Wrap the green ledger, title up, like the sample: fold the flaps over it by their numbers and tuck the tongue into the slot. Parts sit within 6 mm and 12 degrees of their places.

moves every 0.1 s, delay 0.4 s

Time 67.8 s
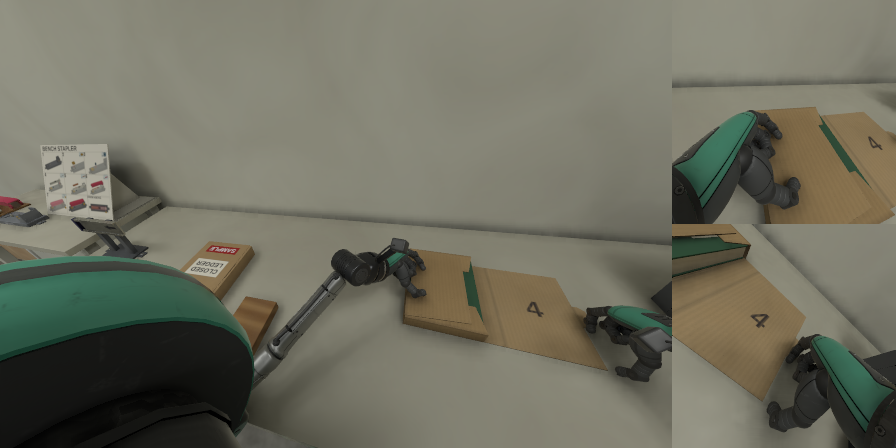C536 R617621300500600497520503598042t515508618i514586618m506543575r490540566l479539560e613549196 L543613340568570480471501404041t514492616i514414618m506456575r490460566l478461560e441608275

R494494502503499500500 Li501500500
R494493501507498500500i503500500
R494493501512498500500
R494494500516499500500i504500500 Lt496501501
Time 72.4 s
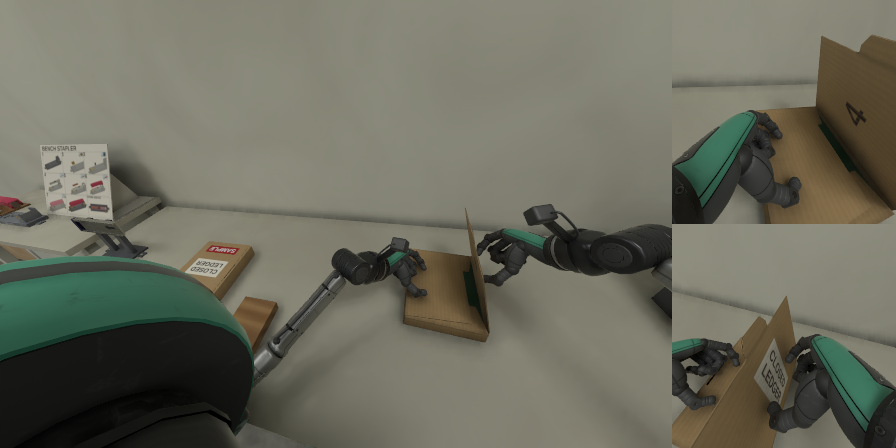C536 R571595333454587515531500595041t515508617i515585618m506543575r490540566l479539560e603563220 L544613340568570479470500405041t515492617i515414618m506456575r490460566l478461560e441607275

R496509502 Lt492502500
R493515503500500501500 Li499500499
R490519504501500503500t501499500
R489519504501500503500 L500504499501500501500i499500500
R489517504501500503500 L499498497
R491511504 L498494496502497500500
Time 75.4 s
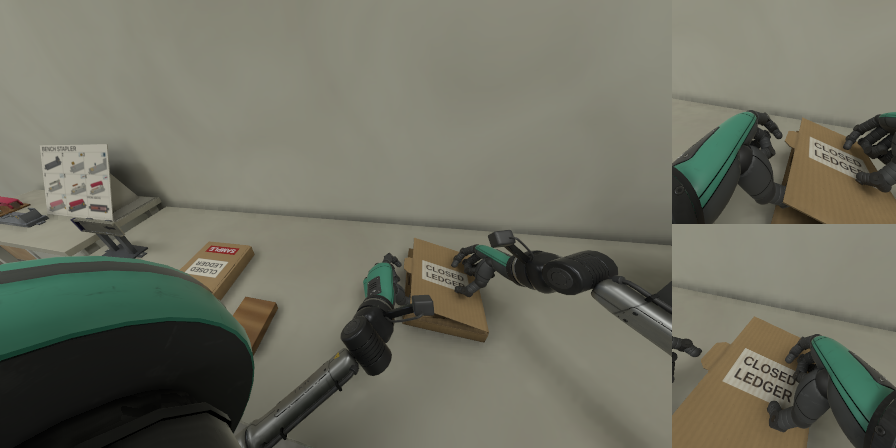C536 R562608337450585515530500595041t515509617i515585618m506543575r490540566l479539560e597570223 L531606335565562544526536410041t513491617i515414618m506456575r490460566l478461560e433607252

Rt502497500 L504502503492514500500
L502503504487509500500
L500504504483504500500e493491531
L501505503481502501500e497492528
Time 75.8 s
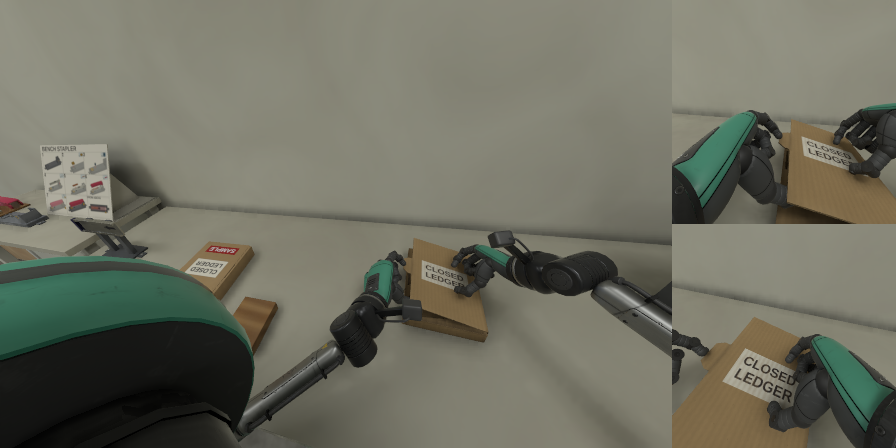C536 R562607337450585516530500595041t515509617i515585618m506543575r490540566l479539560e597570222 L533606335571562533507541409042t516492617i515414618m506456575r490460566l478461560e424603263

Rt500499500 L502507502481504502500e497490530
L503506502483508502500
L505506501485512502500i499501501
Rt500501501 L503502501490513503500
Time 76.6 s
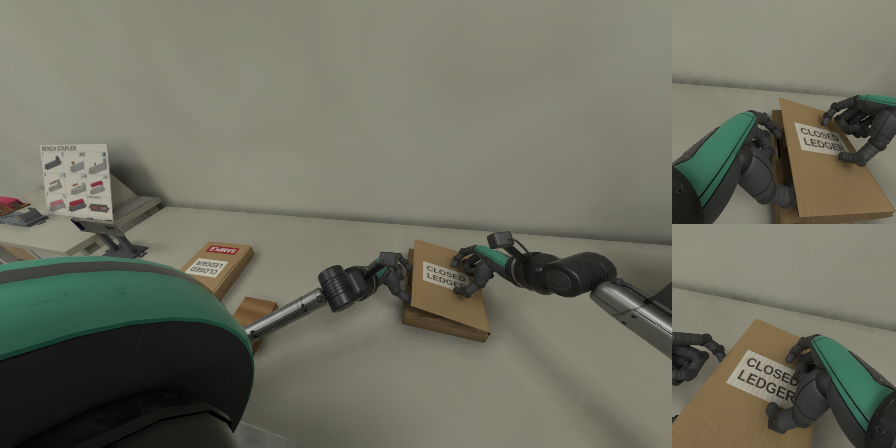C536 R561608337450585516531500595043t516506617i515585618m506543575r490540566l479539560e598570222 L535610336572568490484502401042t515492617i515414618m506456575r490460566l478461560e417593288

R499501501 L489500503499509506500t498500500
Rt499501499 L493500504498508504500i500500499
Rt499502499 Li500499499
hold
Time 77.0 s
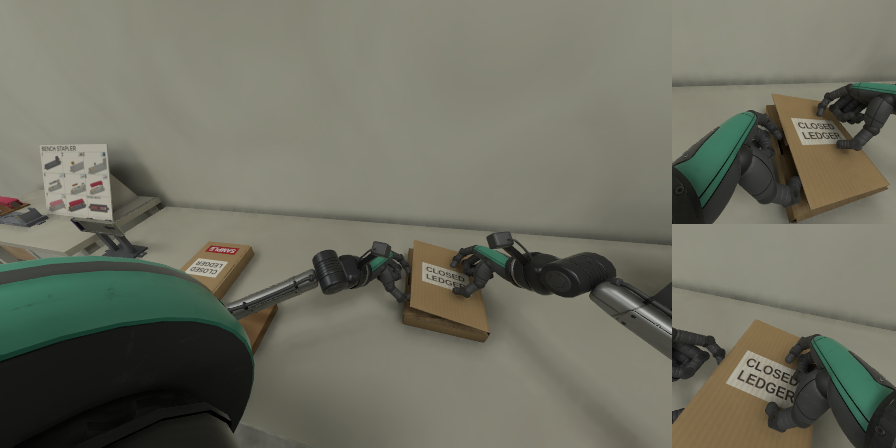C536 R561608337450585516531500595042t516507618i515585618m506543575r490540566l479539560e597570222 L531610335565574481471501404041t517491617i515415619m506456575r490460566l478461560e411584295

Rt499501500
hold
Rt499500500
hold
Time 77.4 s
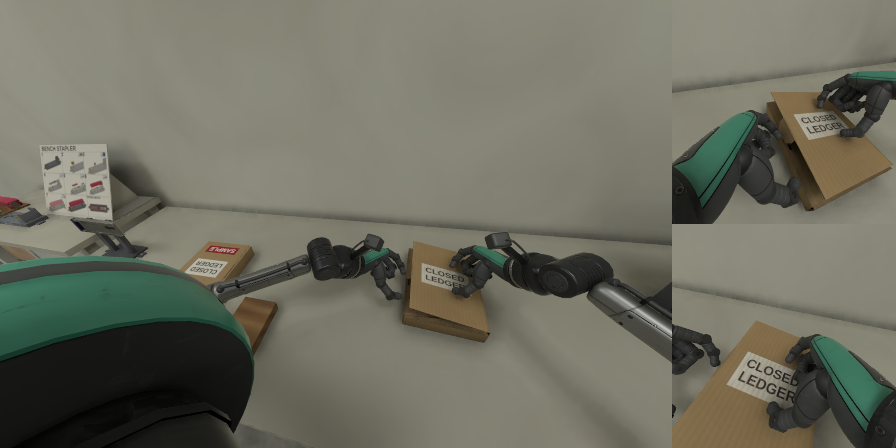C536 R561608337450585516531500595041t515508617i515585618m506543575r490540566l479539560e597570222 L528610336559576474463498407041t515491617i515415618m506456575r490460566l478461560e409578299

R500499499
hold
Rt499499500
R499500500
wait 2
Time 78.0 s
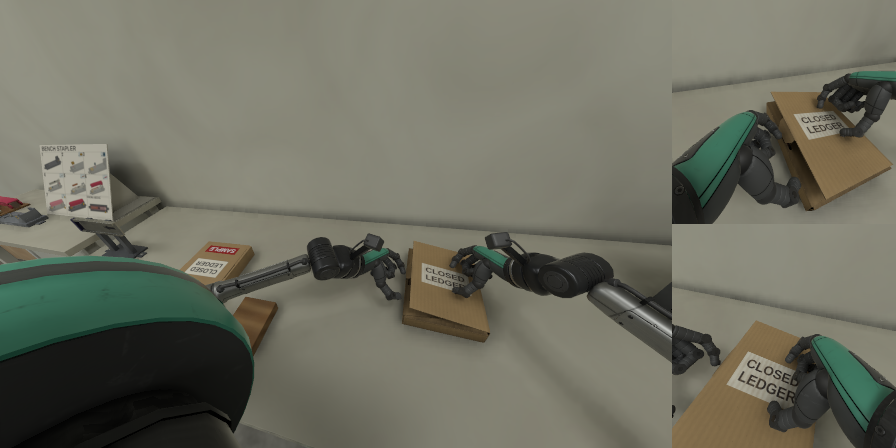C536 R561608337450585517531500595041t515509617i515585618m506543575r490540566l479539560e597570222 L528610336559576474463498407041t515491617i515414618m506456575r490460566l478461560e410579299

R500502500t501499501 L504501501
R500503499 L508502501
R500504499 L508504501
R500505500 L504504501
Rt499498500 L501505501i501499500
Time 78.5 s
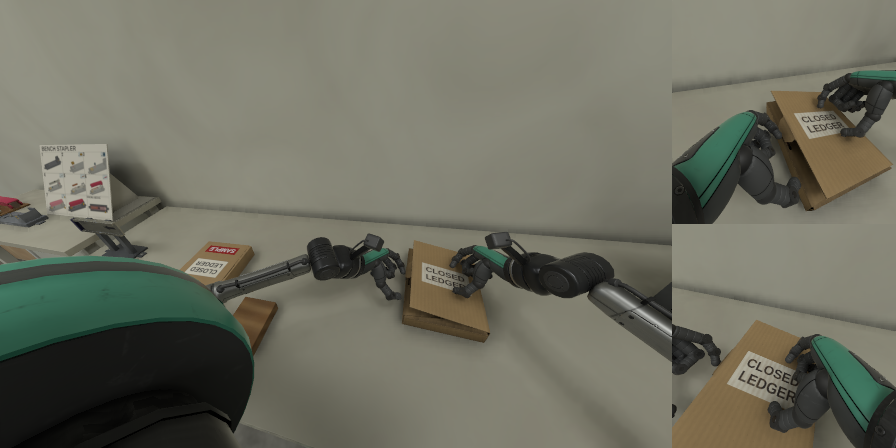C536 R561608337450585516531500595041t514509617i515585618m506543575r490540566l479539560e597570222 L529610336559576474463498407041t515491617i515414618m506456575r490460566l478461560e410579299

R499503500500500500500 L500505500
R500502499
R500503499 L501502499i501500501
Rt499498500
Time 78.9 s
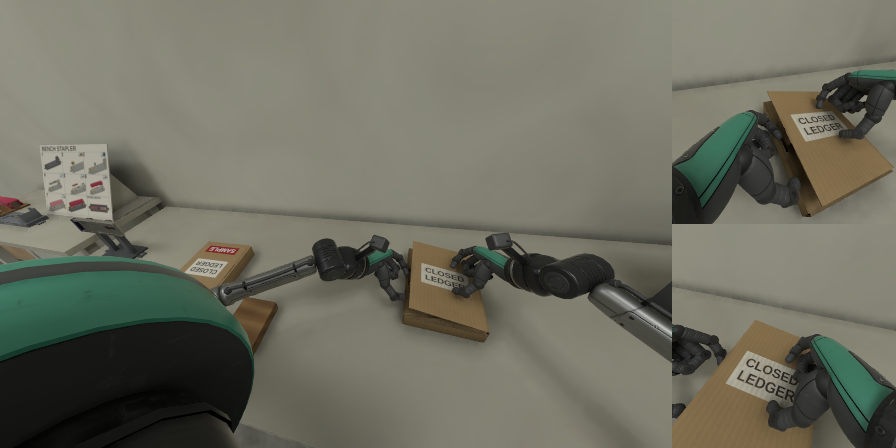C536 R561609337450585516531500595041t516509618i515585618m506543575r490540566l479539560e597571222 L531612337559576474463497407041t515491617i514415618m506456575r490460566l478461560e412581299

hold
Rt498498500
hold
Ri499500500
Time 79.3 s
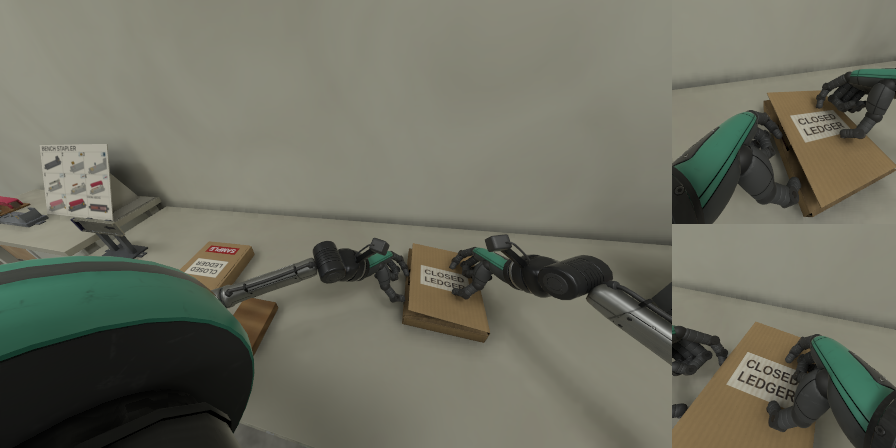C536 R561609337450585516531500595041t516509617i515586618m506543575r490540566l479539560e597571222 L531613337559576475463498407041t515491617i515414618m506456575r490460566l478461560e412582299

R499502500 L503500499
R498503500t498498501 L505499498
R498503500 L505498498i500501500
R498503500 L505498498
Rt498497501
Rt499497500 L501499500
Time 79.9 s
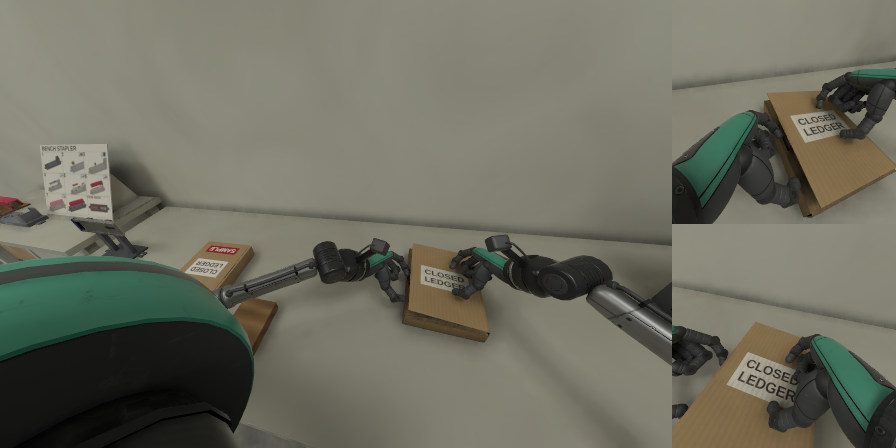C536 R561609337450585516531500595041t515509617i515586618m506543575r490540566l479539560e597571222 L531613337559576475463498407041t515491617i515415618m506456575r490460566l478461560e413582299

Rt499497500i501500500 L497499501i501500500
L493499502
R499503500
hold
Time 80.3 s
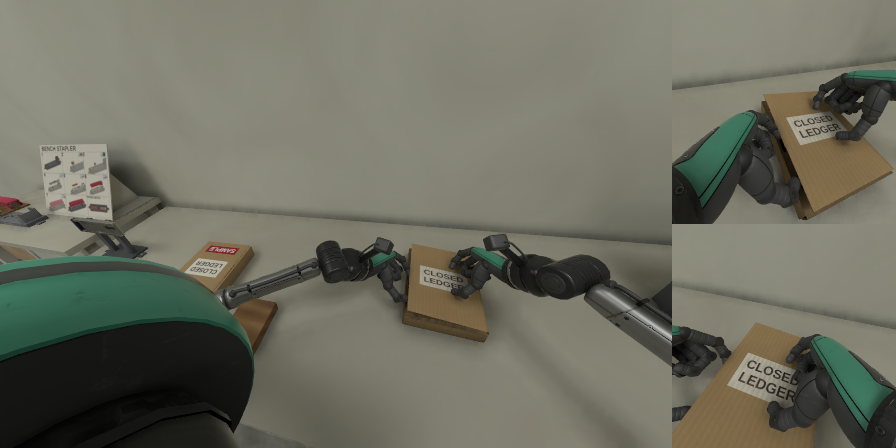C536 R560609337450585516531500595041t515509617i514586618m506543575r490540566l479539560e597571223 L532612336559576475464497407041t515491617i514415618m506456575r490460566l478461560e414583299

hold
hold
hold
L499500500
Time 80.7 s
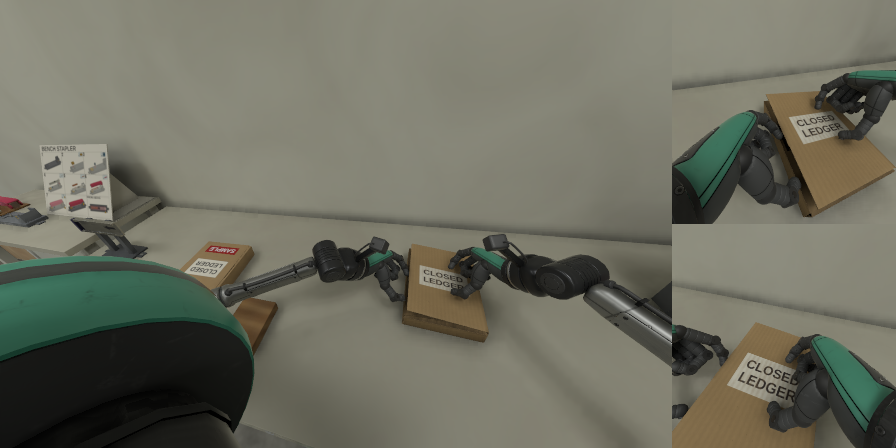C536 R560609337450585516531500595041t515508617i515586618m506543575r490540566l479539560e597571223 L531612337559576474463498407041t515491617i515415618m506456575r490460566l478461560e412581299

L498500501
hold
hold
hold
R500502499
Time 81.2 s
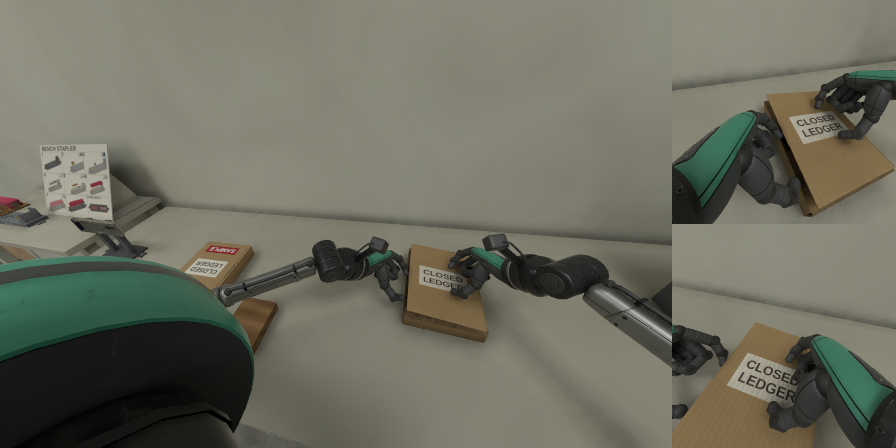C536 R560609337450585516531500595041t515508617i515586618m506543575r490540566l479539560e597571223 L530612337559576474463498407041t515491617i515415618m506456575r490460566l478461560e412581299

L501500500
R501501499
R501500499 L502500500
R502499499
R502498499
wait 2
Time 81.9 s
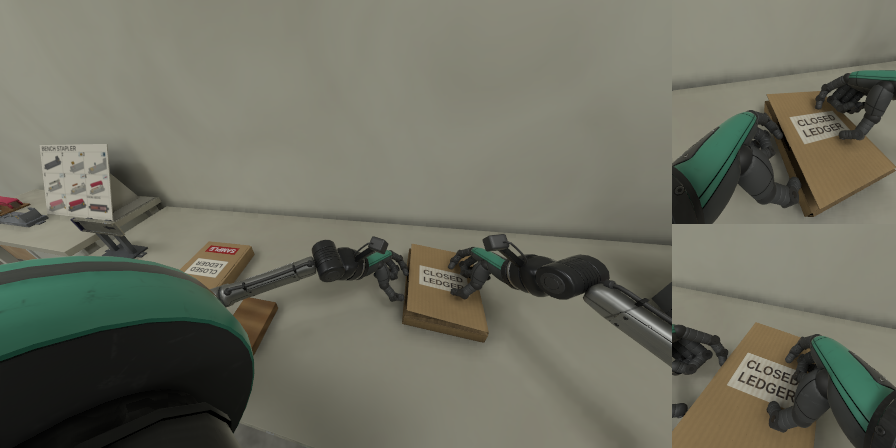C536 R560609337450585516531500595041t515508617i515586618m506543575r490540566l479539560e597571222 L531612337559576474463498407041t515491617i515415618m506456575r490460566l478461560e412581299

L501500499
R500500500t499500500
hold
Rt500501500
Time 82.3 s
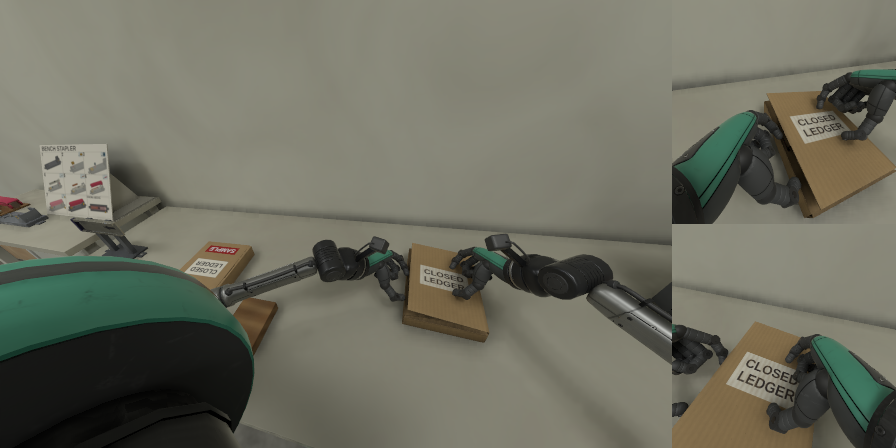C536 R561609336450585516531500595043t514506617i515586618m506543575r490540566l479539560e597571222 L531612337559576474463498407041t515491617i515415618m506456575r490460566l478461560e412581299

hold
hold
Rt500502500 Li499500500
L501499499
hold
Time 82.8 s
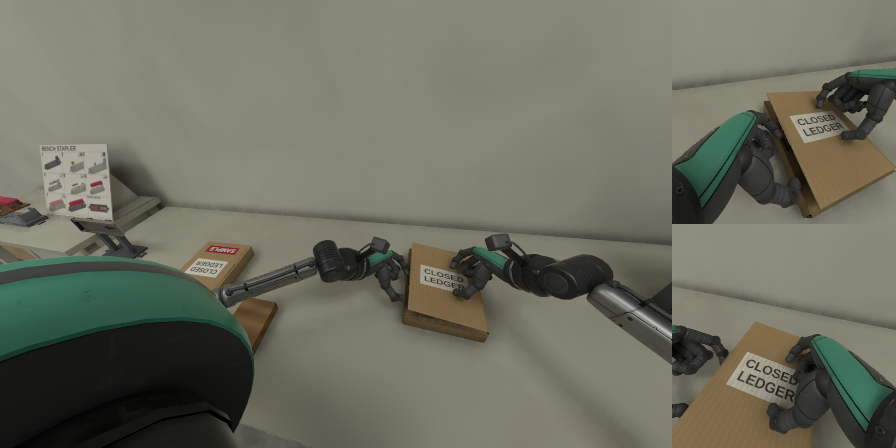C536 R561609337450585516531500595043t514507617i515586618m506543575r490540566l479539560e597571222 L531612337559576475463498407041t515491617i515415618m506456575r490460566l478461560e412582299

hold
Rt500501499 L500500500i501500500
hold
L499500500
R500501500t501500500
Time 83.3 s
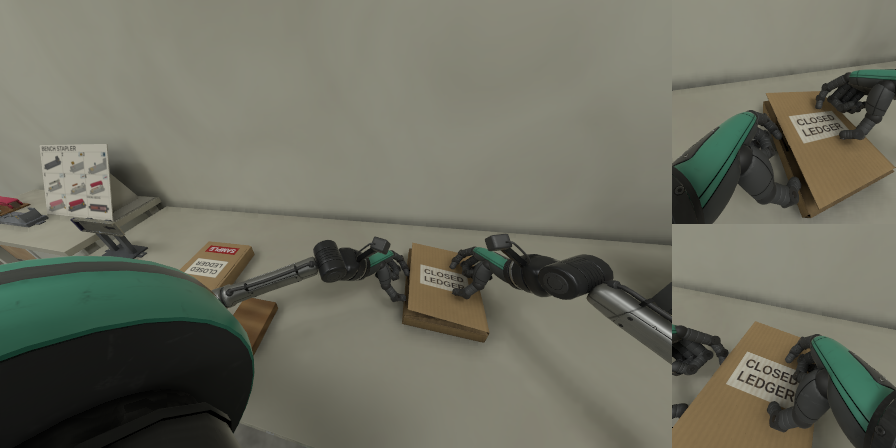C536 R561609337450585516531500595041t515508617i515586618m506543575r490540566l479539560e597571222 L531612337559576475463498407041t515491617i514414618m506456575r490460566l478461560e413582299

Rt501499500
R500502500
Rt500499501i499500500
R500502500
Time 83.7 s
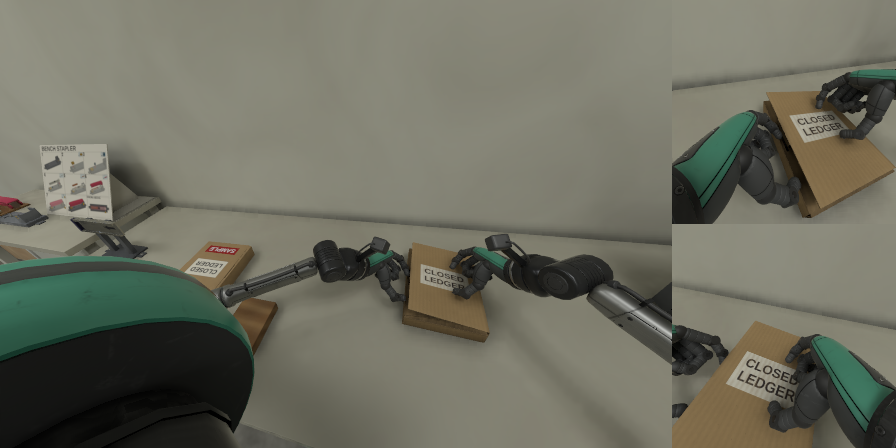C536 R561609337450585516531500595040t515509617i515586618m506543575r490540566l479539560e597571222 L531612337559576474463498407041t515491617i515414618m506456575r490460566l478461560e412582299

R500502500
R499503500
hold
hold
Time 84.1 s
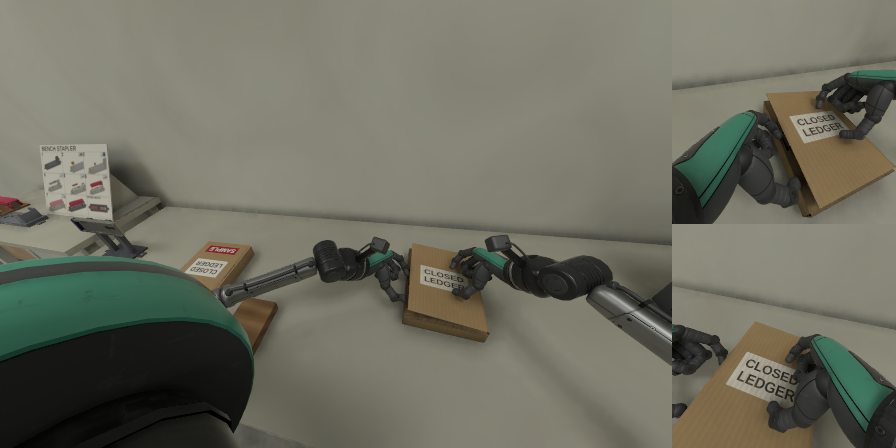C536 R561609337450585516531500595041t516509617i515585618m506543575r490540566l479539560e597571222 L531612337559576474463498407041t515491617i515414618m506456575r490460566l478461560e412581299

Rt499499500
Rt498499500
R500502499
R500500499 L499500501i501501500
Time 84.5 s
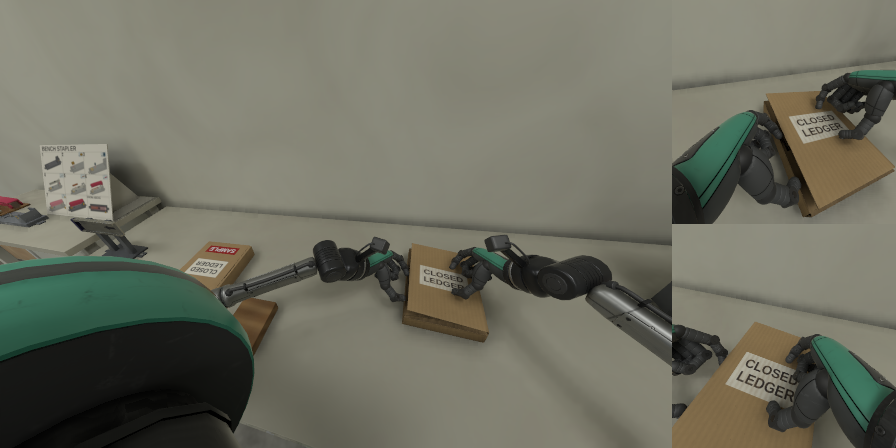C536 R561609337450585516530500595041t516509617i515585618m506543575r490540566l479539560e597571222 L531612337559576474463498407041t515491617i515414618m506456575r490460566l478461560e412582299

R500499499
R500499500
hold
hold
hold
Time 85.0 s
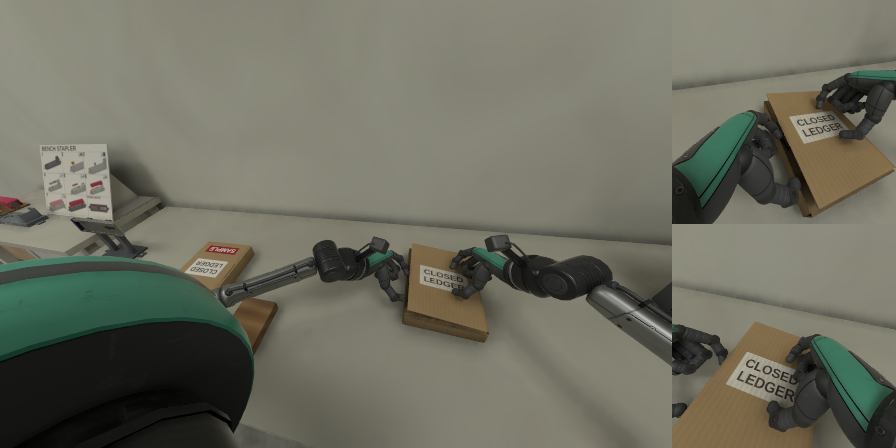C536 R561609336450585516531500595041t515509617i515586618m506543575r490540566l479539560e597571222 L531612337559576474463498407041t515491617i515415618m506456575r490460566l478461560e412581299

R500501500 Li499499500
R500502500
R500503500
R500503500
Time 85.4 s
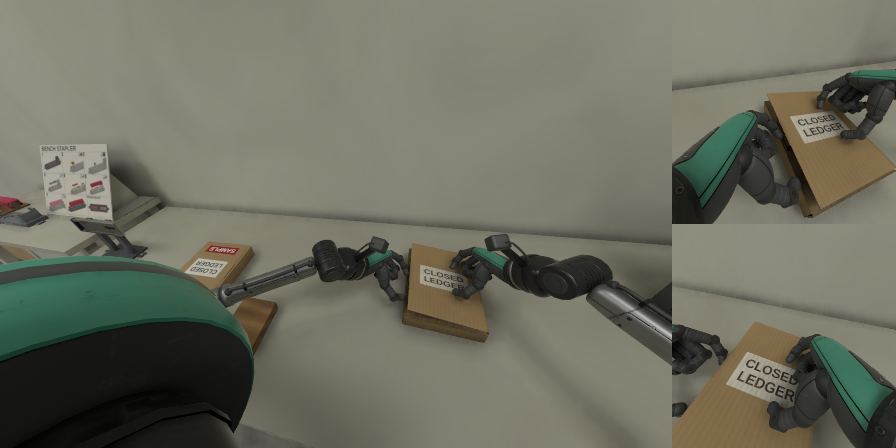C536 R561609337450585516531500595041t515508617i515586618m506543575r490540566l479539560e597571222 L531612337559576474463498407041t515491617i516415618m506456575r490460566l478461560e412581299

hold
hold
Li501500500
Ri501500500
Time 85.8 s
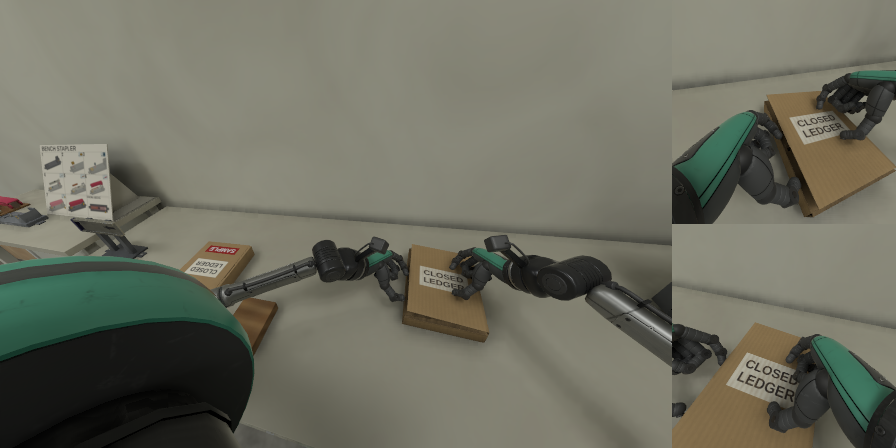C536 R561610337450585516531500595042t515508617i515586618m506543575r490540566l479539560e597571222 L531612337559576474463498407041t515491617i514414618m506456575r490460566l478461560e412581299

R495501501 L498501500501499500500
R485500504t499500500e497499507 L494503501502496500500
R476500507t500501500e493499511 L493506501502495499500
R473499509 L496509500501495499500
R474499508 L500508500
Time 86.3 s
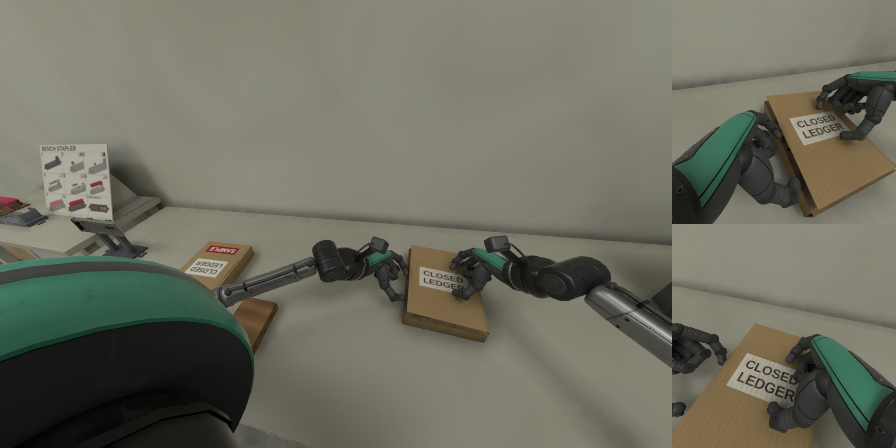C536 R561610337450585516531500595042t515508617i515586618m506543575r490540566l479539560e597571222 L531612337559576475463498407041t515491617i515414618m506456575r490460566l478461560e412581298

R475500508 L503506499500498500500
R479500506t501500500 L504502499
R486501504t501499500 L504501498
R491503502
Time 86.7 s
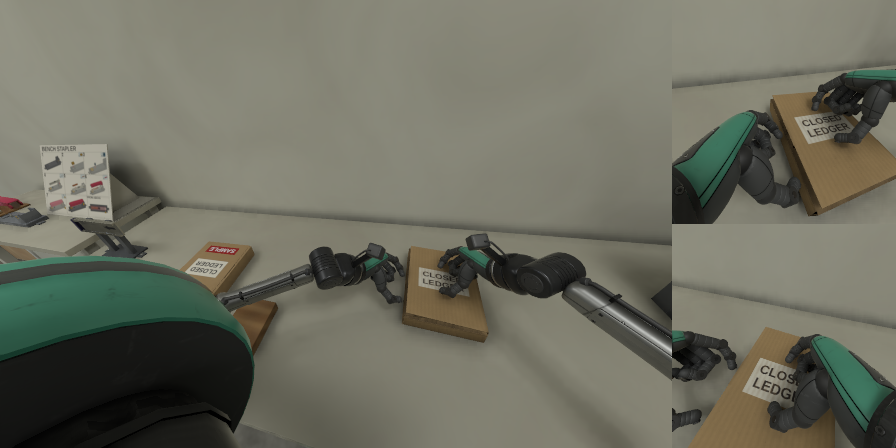C536 R552610340450585516531500595041t514509617i516586618m506543575r490540566l479539560e593571227 L529615337561576480469500405041t515491617i515414618m506456575r490460566l478461560e411584294

R494506502 Lt501501500
R496509501i499500500
R497512501 Lt502501500
R498513500
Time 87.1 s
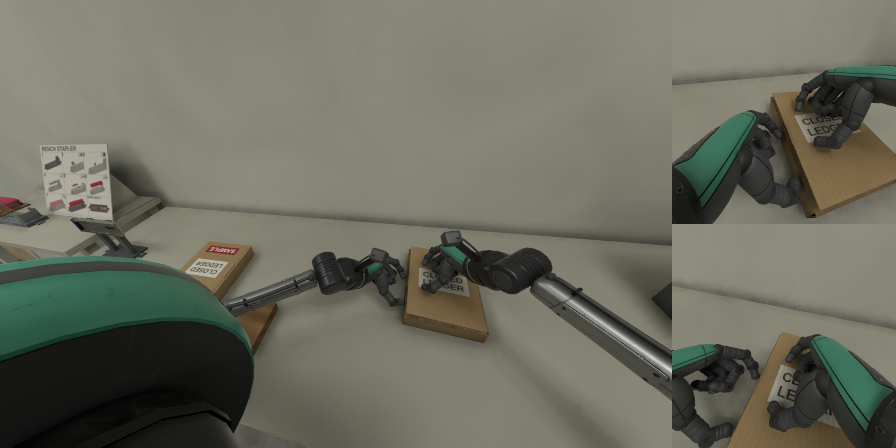C536 R545610342450585516531500595041t515509617i516585618m506543575r490540566l479539560e590572230 L530616337562576481470500405041t514491617i515414618m506456575r490460566l478461560e413586294

Rt499500500 Lt503502500
Lt503502501i500501500
Lt504502501
Rt498500500 Lt504502501
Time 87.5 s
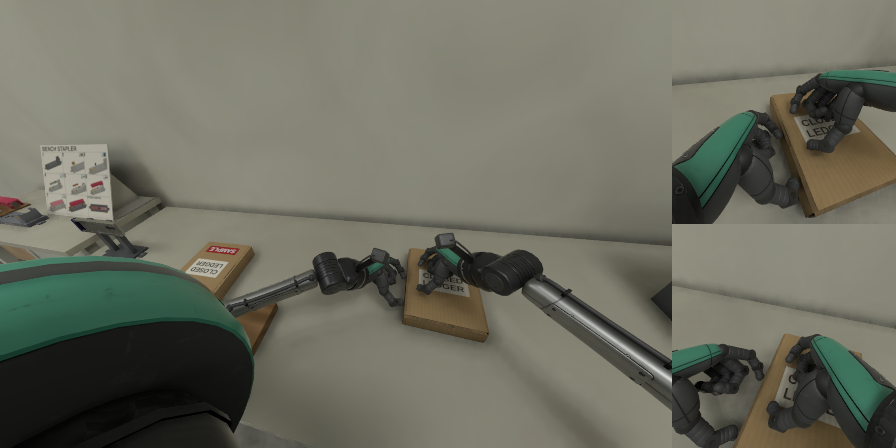C536 R543612343450585517531499595041t516508617i515585618m506543575r490540566l479539560e589573231 L530616337561577481470500405041t513491617i515414618m506456575r490460566l478461560e413586294

R500504499t498498505i499506508 L498498501499501501500t504507506i500499507
R502493498500500498500t497492507i500509508 L492492503498504501500t504514507i500490507
R505483495501500497500t495486507i500517505 L486486506498506501500t504519505i500484505e483469516
R508477494501500496500t501484502i501513500e512488495 L484483508499505500500t500515501i500485500
R512473490502500496500t504487500i500510499e515487491 L484482508500504500500i500490498
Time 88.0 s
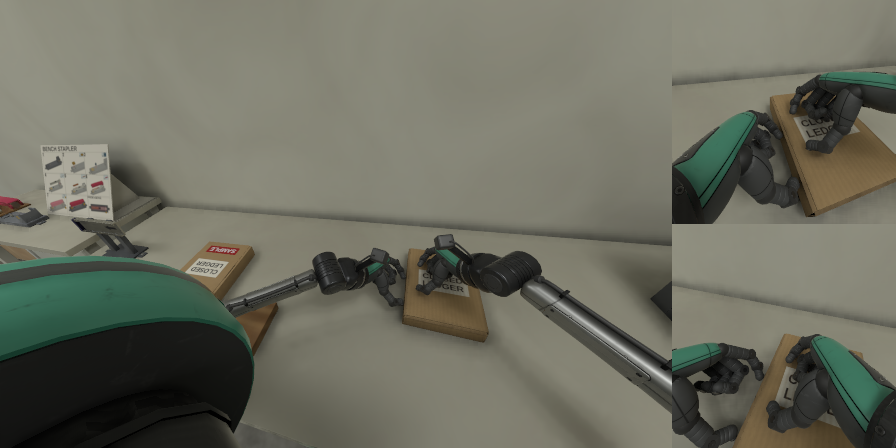C536 R543611343450585517531499595041t516508617i515585619m506543575r490540566l479539560e590573231 L530616337561577480469500405042t514492618i515414620m506456575r490460566l478461560e412585295

R516473484503500496500t503493499i500506499e517489485 L485481507502503501500t498503499i501496499
R522475478503500496500e520491477 L486481508504503502500
R528477473503500496500e523490471 L487480508505502503500t499500500
R532479468503500496500 L488480508506502504500
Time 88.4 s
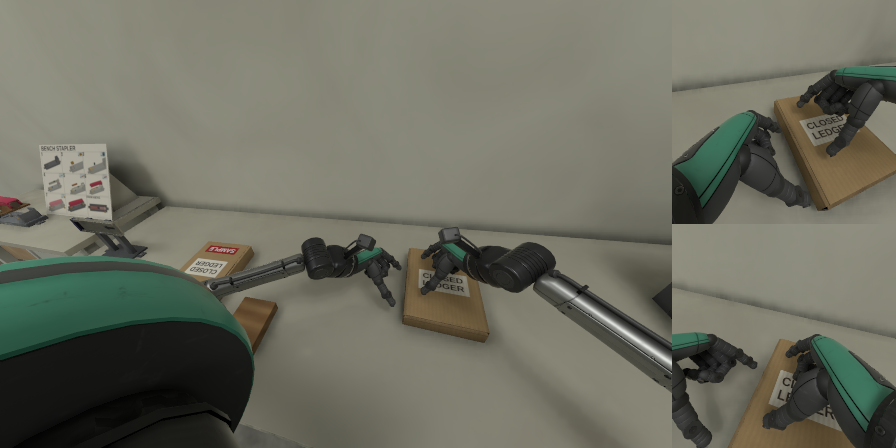C536 R546603340454587519531496595067t515491624i516602624m506543575r490540566l479539560e594569228 L524610339559577475463498407071t517512623i515396624m506456575r490460566l478461560e405573299

R535481465504500496500 L489481507506501504500
R536482464504500496500 L490482506507500504500
R536485463503500496500 L491482506507499505500
R536486462503500496500 L491483506508499505500
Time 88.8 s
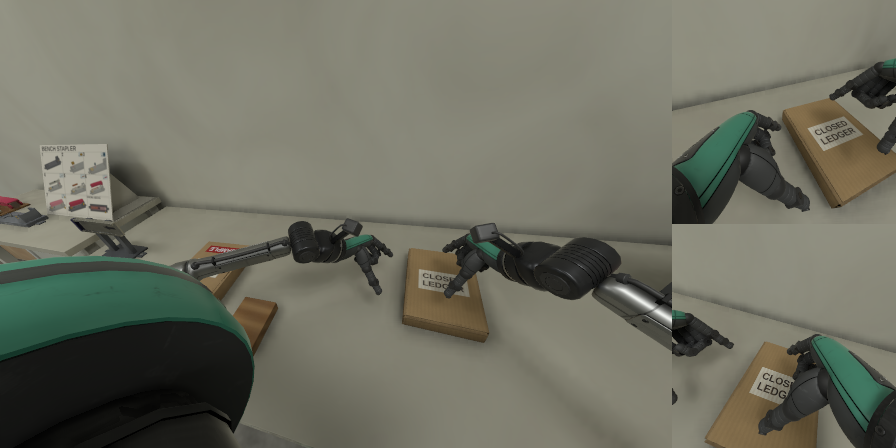C536 R557594329460589523531489595072t516488623i515606624m506543575r490540566l479539560e602566217 L518602343555580478460503408072t515512623i516394624m506456575r490460566l478461560e401563301

R537488462503500497500e512484450 L492484506508498504500
R530491470503500498500e507485460 L494488505507498503500
R516495484 L497493502
L499498501
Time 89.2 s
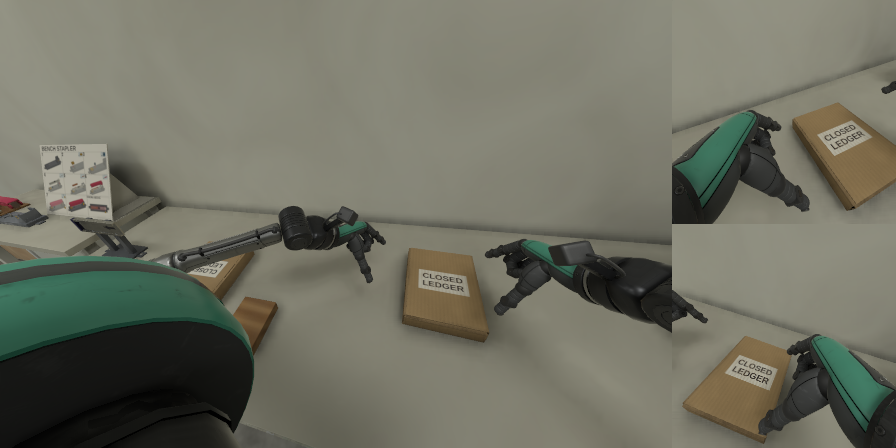C536 R571587314465589528530482594072t515488623i515606624m506543575r490540566l479539560e609562198 L514594346550585487460509409072t515512623i516394624m506456575r490460566l478461560e400562300

hold
hold
hold
hold
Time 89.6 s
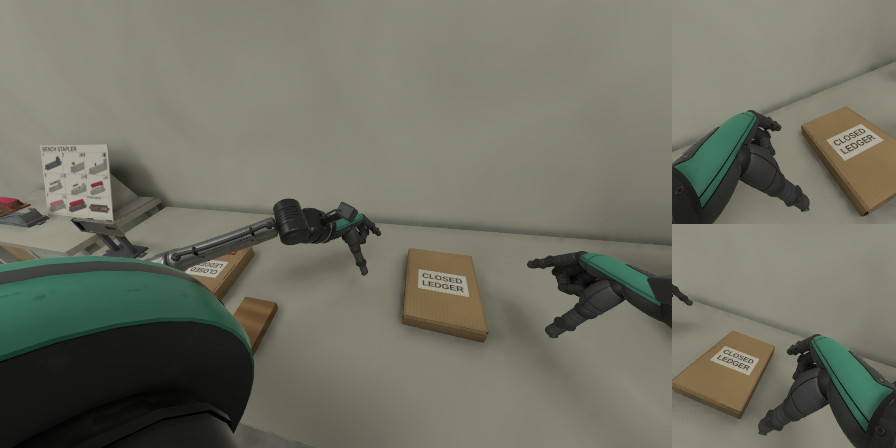C536 R579585307467589531530479593072t515488623i515606624m506543575r490540566l479539560e611558187 L512591348548587493461514409072t515512623i516394624m506456575r490460566l478461560e399562299

hold
hold
hold
hold
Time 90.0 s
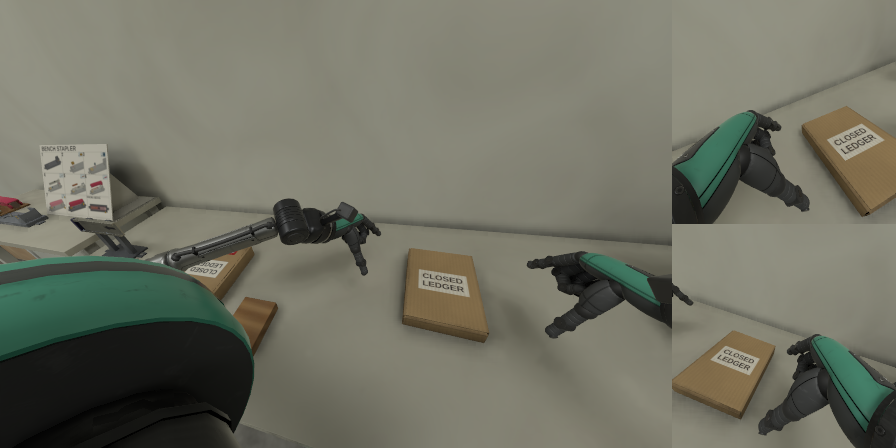C536 R579585307467589531530479593072t515488623i515606624m506543575r490540566l479539560e611558187 L512591348548587493461514409072t515512623i516394624m506456575r490460566l478461560e399562299

hold
hold
hold
hold
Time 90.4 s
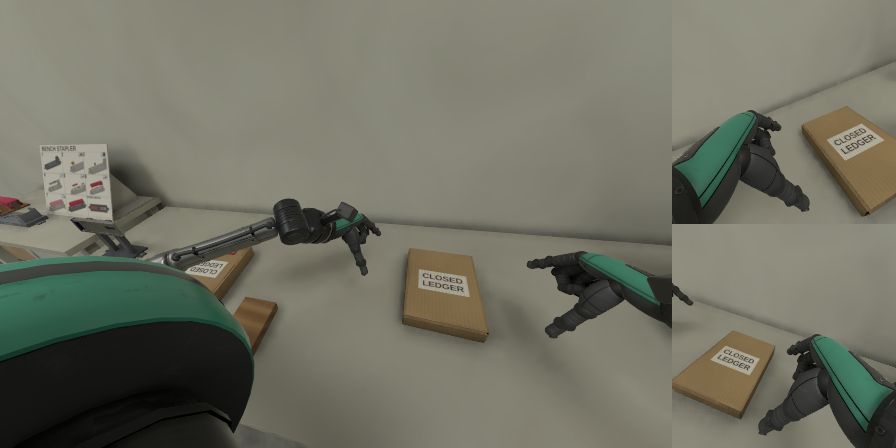C536 R579585307467589531530479593072t515488623i515606624m506543575r490540566l479539560e611558187 L512591348548587493461514409072t515512623i516394624m506456575r490460566l478461560e399562299

hold
hold
hold
hold
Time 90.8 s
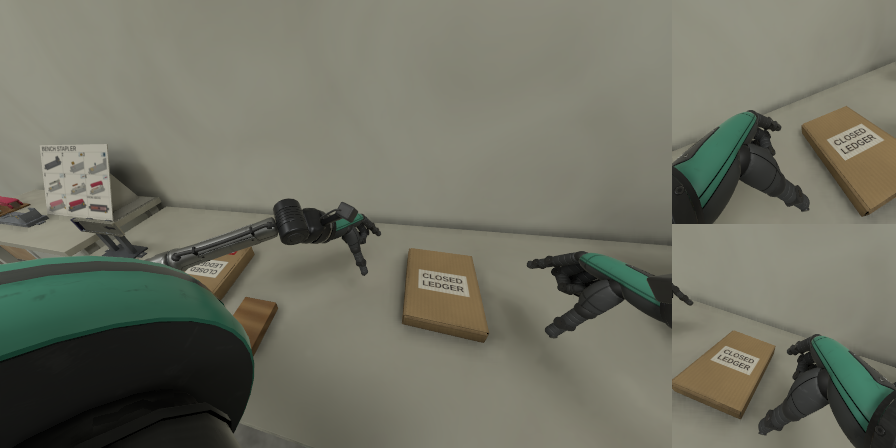C536 R579585307467589531530479593072t515488623i515606624m506543575r490540566l479539560e611558187 L512591348548587493461514409072t515512623i516394624m506456575r490460566l478461560e399562299

done
